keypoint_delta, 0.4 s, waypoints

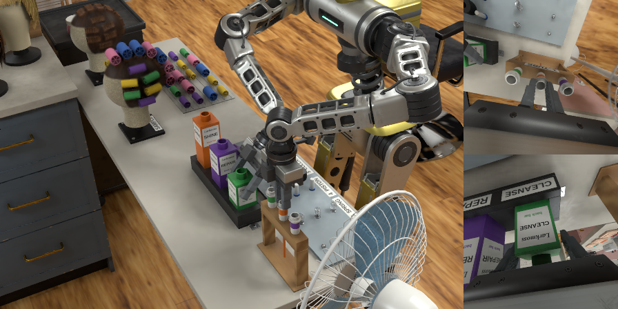R -56 1099 1444, -58 76 -28, 43 0 -90, 76. L 51 997 1247, 0 100 1, 43 0 -90, 20. Base. Camera 1979, -4 57 82, 100 7 0

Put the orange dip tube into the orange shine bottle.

R541443534508508505509508505 L500387501497499503501499495 B500500500
